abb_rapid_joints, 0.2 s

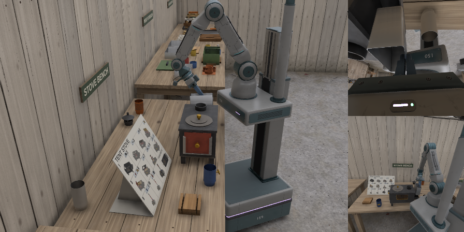R joints 13 25 -10 128 15 66 -8, 310 -51 898, -49 40 -77, -48 -87 -14, 3. Torso joints 486. Base. Camera 1087 1587 1625, -31 -85 -43, -94 35 -2
MoveAbsJ [12.7,25.0,-9.6,128.3,15.4,66.2,-8.0], vmax, fine, tool0;
g_MoveTo 2.7;
Set_torso [486.4];
Set_base [0.0,0.0,0.0];

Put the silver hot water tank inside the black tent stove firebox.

MoveAbsJ [13.0,25.9,-9.5,128.4,15.6,65.3,-8.6], vmax, fine, tool0;
g_MoveTo 0.1;
